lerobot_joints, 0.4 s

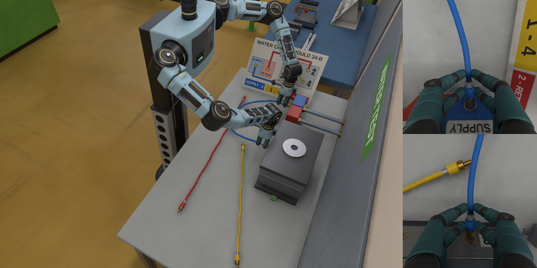R joints 62 13 -96 68 69 -70 -31, 465 -37 881, -3 0 -100, -3 100 0, 5, tips 19 -9 132, 19 12 131, -19 15 131, -19 -14 131. L joints 81 46 -122 84 88 -52 -51, 465 280 891, -2 0 -100, 4 100 0, 5, tips 19 8 131, 19 -13 131, -19 -15 130, -19 13 130. Torso joints 863. Base. Camera 611 -926 1981, -31 56 -77, 88 47 -1
{"right_j1.pos": 61.6, "right_j2.pos": 12.7, "right_j3.pos": -95.6, "right_j4.pos": 67.7, "right_j5.pos": 68.9, "right_j6.pos": -70.0, "right_j7.pos": -31.4, "right_grip.pos": 5, "right_thumb_x.pos": 18.9, "right_thumb_y.pos": -9.2, "right_thumb_z.pos": 131.8, "right_index_x.pos": 18.6, "right_index_y.pos": 12.3, "right_index_z.pos": 131.3, "right_middle_x.pos": -18.6, "right_middle_y.pos": 14.6, "right_middle_z.pos": 131.1, "right_ring_x.pos": -18.6, "right_ring_y.pos": -13.5, "right_ring_z.pos": 130.8, "left_j1.pos": 81.2, "left_j2.pos": 45.6, "left_j3.pos": -122.2, "left_j4.pos": 84.4, "left_j5.pos": 87.6, "left_j6.pos": -52.2, "left_j7.pos": -51.2, "left_grip.pos": 4, "left_thumb_x.pos": 18.8, "left_thumb_y.pos": 7.8, "left_thumb_z.pos": 131.4, "left_index_x.pos": 18.6, "left_index_y.pos": -13.3, "left_index_z.pos": 130.8, "left_middle_x.pos": -18.6, "left_middle_y.pos": -15.0, "left_middle_z.pos": 130.1, "left_ring_x.pos": -18.6, "left_ring_y.pos": 13.3, "left_ring_z.pos": 130.2, "t1.pos": 862.7, "forward.pos": 0.0, "left.pos": 0.0, "turn_left.pos": 0.0}

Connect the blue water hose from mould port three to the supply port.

{"right_j1.pos": 61.8, "right_j2.pos": 9.6, "right_j3.pos": -94.4, "right_j4.pos": 60.3, "right_j5.pos": 70.5, "right_j6.pos": -69.7, "right_j7.pos": -36.3, "right_grip.pos": 0, "right_thumb_x.pos": 18.5, "right_thumb_y.pos": 24.6, "right_thumb_z.pos": 107.3, "right_index_x.pos": 18.6, "right_index_y.pos": -32.9, "right_index_z.pos": 93.8, "right_middle_x.pos": -18.6, "right_middle_y.pos": -30.5, "right_middle_z.pos": 95.3, "right_ring_x.pos": -18.6, "right_ring_y.pos": 30.6, "right_ring_z.pos": 95.1, "left_j1.pos": 79.8, "left_j2.pos": 42.5, "left_j3.pos": -120.3, "left_j4.pos": 78.1, "left_j5.pos": 90.7, "left_j6.pos": -53.2, "left_j7.pos": -55.3, "left_grip.pos": 0, "left_thumb_x.pos": 18.5, "left_thumb_y.pos": -25.1, "left_thumb_z.pos": 107.6, "left_index_x.pos": 18.6, "left_index_y.pos": 32.2, "left_index_z.pos": 94.1, "left_middle_x.pos": -18.6, "left_middle_y.pos": 28.0, "left_middle_z.pos": 97.3, "left_ring_x.pos": -18.6, "left_ring_y.pos": -29.5, "left_ring_z.pos": 96.3, "t1.pos": 862.7, "forward.pos": 0.2, "left.pos": -0.1, "turn_left.pos": 0.0}
